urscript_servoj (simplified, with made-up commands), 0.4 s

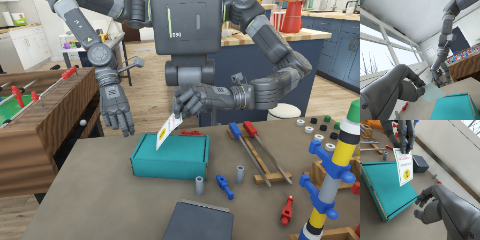R joints 119 33 -147 106 47 -19 82, 509 -146 121, 0 6 -100, 89 45 3, 12, tips 15 33 124, 24 60 125, 6 60 125, -10 40 66, -21 39 60. L joints 47 32 -49 81 -48 42 110, 533 18 189, 10 -77 -63, -30 58 -76, 0, tips 14 -39 124, 23 -49 125, 7 -52 125, -10 -43 55, -22 -42 51. Torso joints 289. Base. Camera 1033 92 450, -87 -13 -48, -12 99 -5
right: servoj([2.0781, 0.5685, -2.5603, 1.8575, 0.8180, -0.3230, 1.4384])
right: rq_move(223)
right: set_thumb([0.015, 0.033, 0.124])
right: set_index([0.024, 0.060, 0.125])
right: set_middle([0.006, 0.060, 0.125])
right: set_ring([-0.010, 0.040, 0.066])
right: set_little([-0.021, 0.039, 0.060])
left: servoj([0.8278, 0.5653, -0.8531, 1.4213, -0.8369, 0.7317, 1.9269])
left: rq_move(255)
left: set_thumb([0.014, -0.039, 0.124])
left: set_index([0.023, -0.049, 0.125])
left: set_middle([0.007, -0.052, 0.125])
left: set_ring([-0.010, -0.043, 0.055])
left: set_little([-0.022, -0.042, 0.051])
set_torso([0.289])
set_base([0.000, 0.000, 0.0000])

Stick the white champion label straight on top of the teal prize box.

right: servoj([2.0781, 0.5689, -2.5598, 1.8585, 0.8174, -0.3239, 1.4388])
right: set_thumb([0.015, 0.034, 0.124])
right: set_little([-0.021, 0.039, 0.059])
left: servoj([0.8147, 0.4423, -0.7916, 1.2314, -0.7138, 1.0284, 1.7225])
left: set_thumb([0.016, -0.049, 0.121])
left: set_index([0.023, -0.046, 0.124])
left: set_middle([0.006, -0.048, 0.123])
left: set_ring([-0.010, -0.043, 0.056])
left: set_little([-0.021, -0.041, 0.051])
set_base([0.000, 0.000, -0.0001])
